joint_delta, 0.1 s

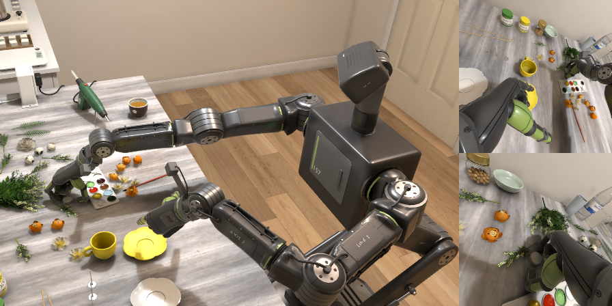R joints 85 9 -27 4 20 -52 24, 757 -312 -4, 5 11 -99, 90 -43 0, 27, tips 16 17 106, 16 76 107, 6 43 74, -10 40 66, -21 39 59. L joints 84 23 -75 86 79 -57 99, 560 -75 115, -17 -83 -54, -88 -11 45, 71, tips 15 12 123, 15 -104 124, 6 -44 75, -10 -40 66, -21 -39 60. Torso joints 213. Camera 825 831 990, -36 -72 -59, -91 41 7

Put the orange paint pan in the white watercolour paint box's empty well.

R499500500499500503500493t501505500i501495500m500500500r501500501l500500500 L500500500500500500500500t500499500i500498499m500500500r500500500l500500501
